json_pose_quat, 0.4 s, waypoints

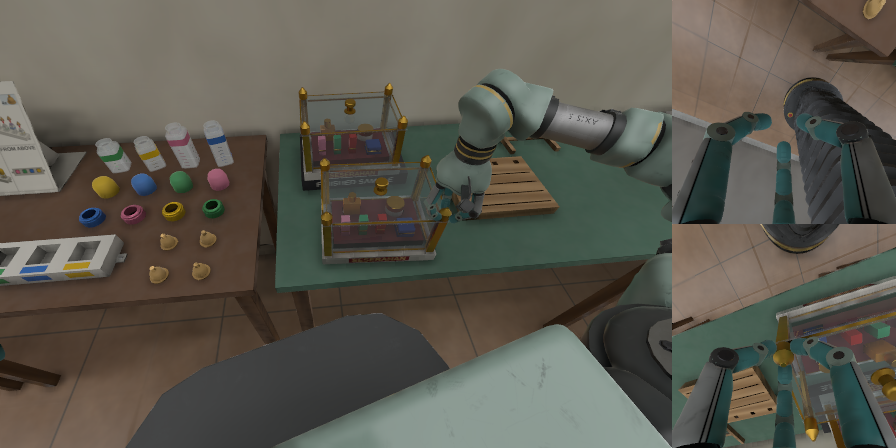R 385 -377 173, 0 0 -100, 91 42 -1, 23, tips 0 -19 147, 17 7 146, -17 11 147. L 299 344 273, 0 0 -100, 67 -74 0, 34, tips 0 25 146, 21 -13 147, -22 -13 147. Base. Camera 93 -26 635, 58 -21 -79, -34 -94 0
{"right": {"position": [0.385, -0.377, 0.173], "rotation": [0.000, -0.536, -0.844, 0.003], "gripper": 0.023, "thumb": [0.000, -0.019, 0.147], "index": [0.017, 0.007, 0.146], "middle": [-0.017, 0.011, 0.147]}, "left": {"position": [0.299, 0.344, 0.273], "rotation": [0.001, 0.933, 0.361, 0.000], "gripper": 0.034, "thumb": [0.000, 0.025, 0.146], "index": [0.021, -0.013, 0.147], "middle": [-0.022, -0.013, 0.147]}, "base": [0.000, 0.000, 0.000]}

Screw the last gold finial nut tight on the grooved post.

{"right": {"gripper": 0.033, "thumb": [0.000, -0.026, 0.146], "index": [0.022, 0.011, 0.146], "middle": [-0.021, 0.012, 0.146]}}
